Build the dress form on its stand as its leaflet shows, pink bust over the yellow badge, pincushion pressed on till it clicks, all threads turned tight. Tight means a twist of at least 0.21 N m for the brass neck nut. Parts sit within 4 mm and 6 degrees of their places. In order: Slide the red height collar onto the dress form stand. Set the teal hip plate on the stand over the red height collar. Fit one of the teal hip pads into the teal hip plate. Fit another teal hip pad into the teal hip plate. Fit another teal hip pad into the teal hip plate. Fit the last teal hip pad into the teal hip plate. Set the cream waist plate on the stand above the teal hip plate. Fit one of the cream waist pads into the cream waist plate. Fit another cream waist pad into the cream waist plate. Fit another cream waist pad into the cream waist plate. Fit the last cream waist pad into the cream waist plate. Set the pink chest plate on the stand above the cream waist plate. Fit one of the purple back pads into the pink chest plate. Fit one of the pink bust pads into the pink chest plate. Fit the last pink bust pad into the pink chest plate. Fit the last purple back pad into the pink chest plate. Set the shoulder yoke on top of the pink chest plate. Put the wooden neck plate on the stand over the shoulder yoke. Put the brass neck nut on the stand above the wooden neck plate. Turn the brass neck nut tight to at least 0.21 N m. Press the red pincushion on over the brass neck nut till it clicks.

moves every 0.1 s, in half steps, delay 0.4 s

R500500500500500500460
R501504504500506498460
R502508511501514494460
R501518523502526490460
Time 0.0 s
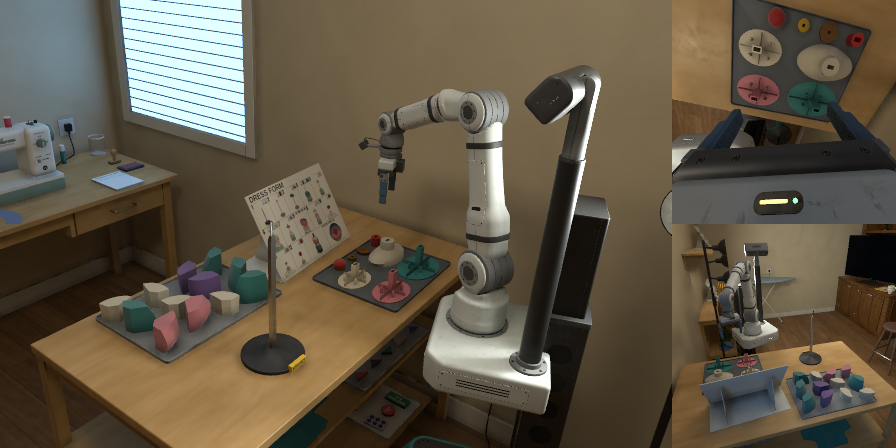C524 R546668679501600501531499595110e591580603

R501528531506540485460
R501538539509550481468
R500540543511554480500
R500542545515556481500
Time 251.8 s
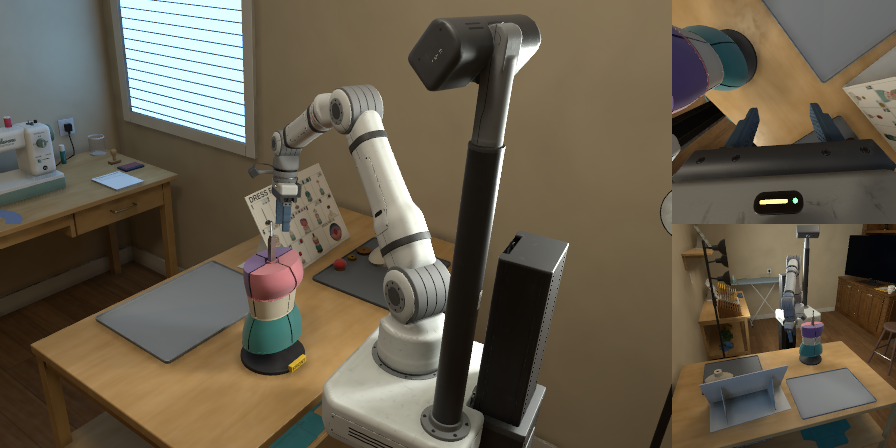C524 R470673628496599486475513596065e512573563

R585540609511556505500
R588540603511556505500
R596542599511556505500
R599540594513556505500
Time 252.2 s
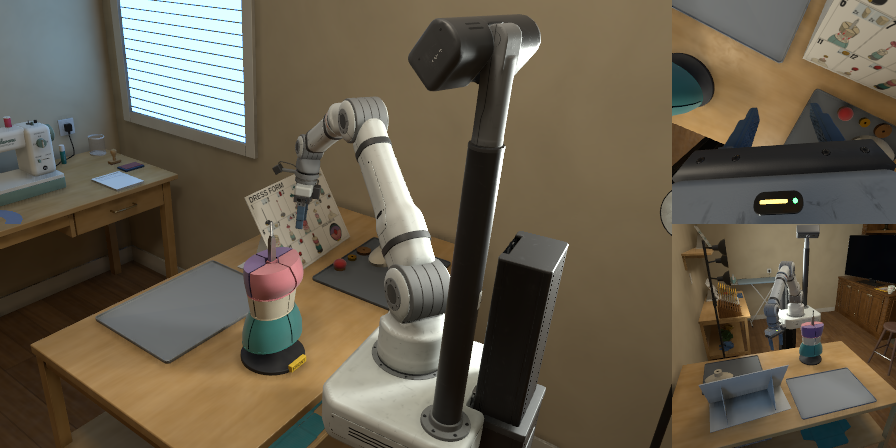C524 R483681652490599497515504599065e518582576

R605540587513554507500
R610540582513554507500
R615540577511552507500
R617540571511552507500
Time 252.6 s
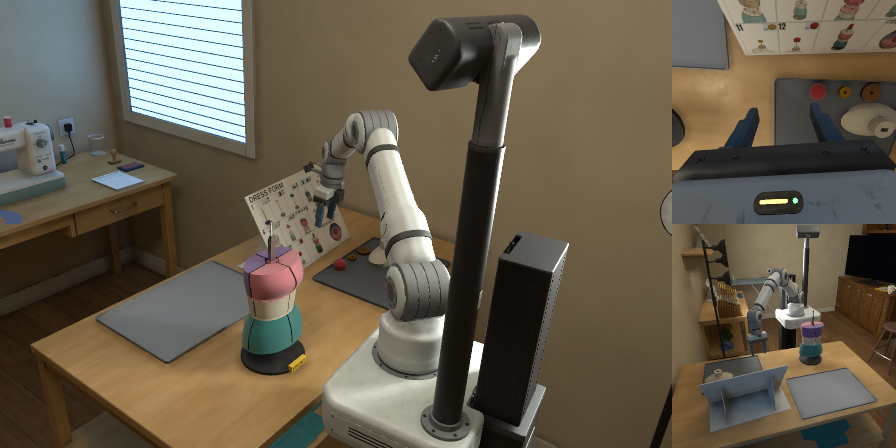C524 R500689673488599509552499585065e526592586

R620540566513552507500
R619540559513552507500
R611544551511546507500
R596548546509538506500
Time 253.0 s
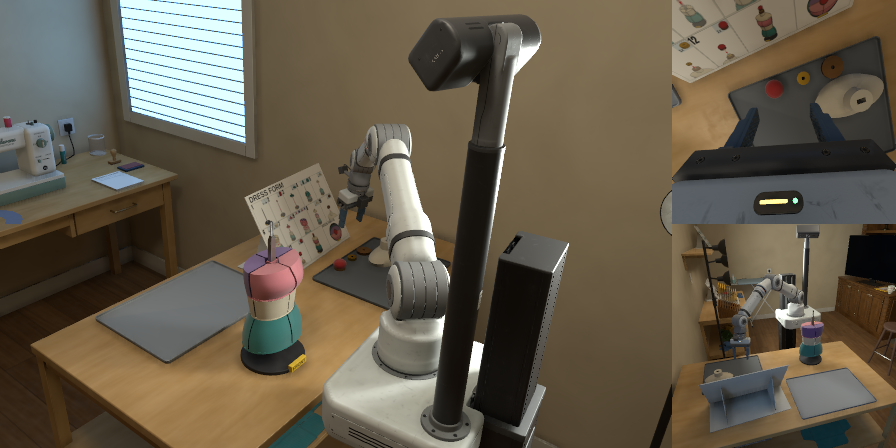C524 R525698692489597522583496556065e539604595

R562546533507526504500
R530538522505514503500
R506522510
hold
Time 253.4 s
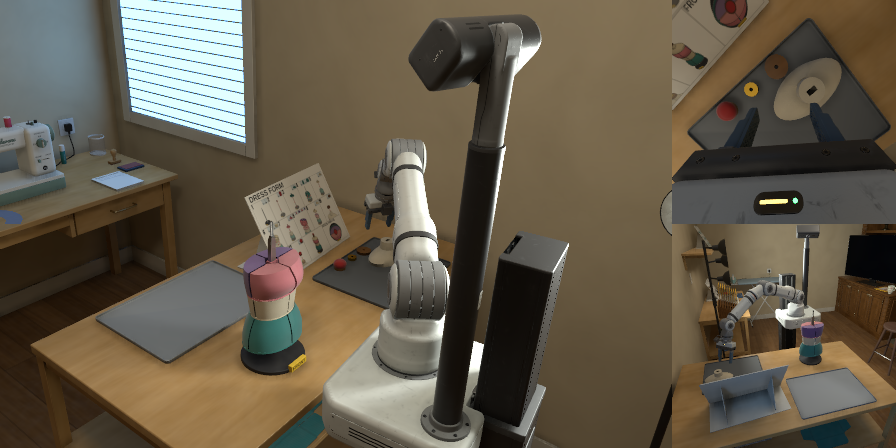C524 R546705702493595531596498528065e547613599

R502500500
hold
R500500500
R499508504500500500504
